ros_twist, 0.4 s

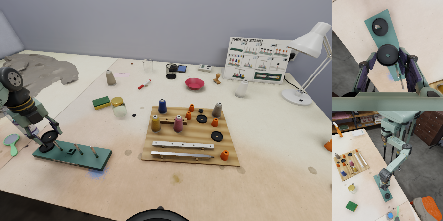R 667 395 884, 0 0 -100, 74 -67 0, 56. Base. Camera 238 -12 1346, 73 -11 -67, -15 -99 0

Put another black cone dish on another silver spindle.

twist: {linear: {x: 0.002, y: -0.005, z: -0.025}, angular: {x: 0.00, y: 0.00, z: 0.00}}
gripper: {position: 0.047}
cmd_vel: {linear: {x: 0.000, y: 0.000}, angular: {z: 0.000}}
